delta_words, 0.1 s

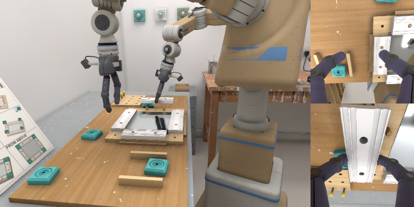R 3 297 1009, -29 96 4, -14 0 -99, 46, tips 0 -31 146, 0 31 146. L -137 204 646, 0 100 0, 15 0 99, 57, tips 0 37 146, 0 -36 146. Base. Camera 374, -1 30 95, 100 3 0

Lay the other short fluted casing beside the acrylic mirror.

R left 6 down 2 near 26 tipaway 0 close 15t500518495i500474492 L right 0 open 1t500500500i500500500
